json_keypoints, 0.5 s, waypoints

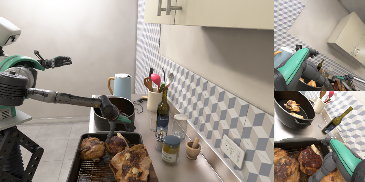R 236 -581 152, -1 0 -100, 100 -3 -1, 96, tips 15 -24 116, 21 117 117, 4 118 118, -12 119 114, -28 115 94. L 400 57 388, -33 -94 -7, -84 33 -43, 96, tips 15 12 123, 21 -106 124, 4 -106 125, -13 -107 122, -28 -104 102. Camera -410 -1113 664, 78 53 -32, 57 -82 4
{"right": {"points": [237.0, -580.9, 272.1, 178.2, -578.8, 152.5, 294.2, -582.5, 151.8], "thumb": [15.1, -23.7, 116.5], "index": [20.8, 117.4, 117.1], "middle": [3.9, 117.8, 118.0], "ring": [-12.0, 119.2, 113.9], "little": [-27.9, 115.3, 94.0]}, "left": {"points": [439.2, 170.4, 397.0, 351.1, 76.2, 363.2, 449.0, 38.4, 412.8], "thumb": [15.0, 12.0, 123.1], "index": [21.1, -105.6, 124.2], "middle": [4.0, -106.2, 125.3], "ring": [-12.6, -106.9, 121.5], "little": [-28.1, -104.4, 102.2]}}

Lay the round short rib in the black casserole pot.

{"right": {"points": [236.9, -581.1, 245.6, 178.1, -578.7, 126.0, 294.0, -582.6, 125.2], "thumb": [15.2, -24.3, 116.2], "index": [20.7, 118.3, 117.2], "middle": [3.9, 117.9, 117.8], "ring": [-12.1, 119.4, 113.3], "little": [-28.0, 115.3, 94.2]}, "left": {"points": [439.2, 170.5, 396.9, 351.1, 76.3, 363.2, 449.0, 38.5, 412.7]}}
